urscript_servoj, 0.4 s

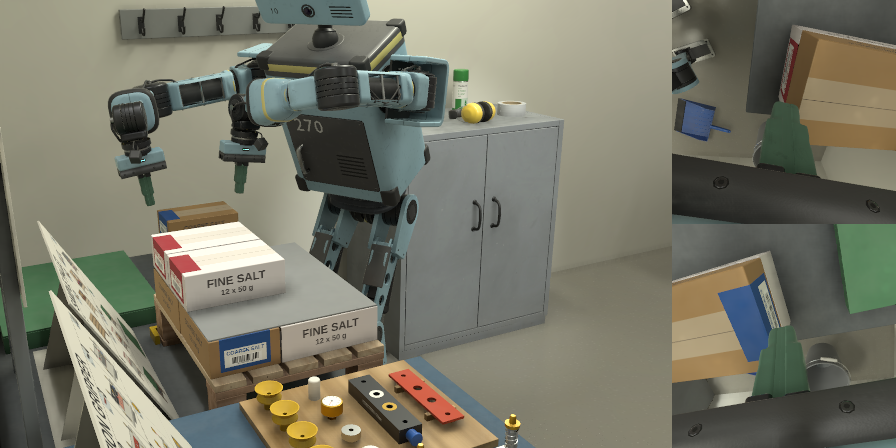R joints 106 33 -81 76 90 -94 -15, 573 -205 933, -11 8 -99, 84 -53 -13, 0. L joints 123 0 -103 105 88 -73 163, 374 -87 934, 12 -7 -99, 84 -53 14, 0. Torso joints 433. Base. Camera 1804 1160 1453, -79 -53 -31, -55 83 -1
servoj([1.8430, 0.5753, -1.4205, 1.3285, 1.5727, -1.6343, -0.2539]) # right
rq_move(255) # right
servoj([2.1433, 0.0069, -1.7932, 1.8308, 1.5315, -1.2762, 2.8403]) # left
rq_move(255) # left
set_torso([0.433])
set_base([0.000, 0.000, 0.0000])

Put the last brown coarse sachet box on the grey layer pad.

servoj([1.7907, 0.5867, -1.4685, 1.3559, 1.5515, -1.5413, -0.2301]) # right
servoj([2.0745, -0.0175, -1.8615, 1.7837, 1.4561, -1.2232, 2.8300]) # left
rq_move(254) # left
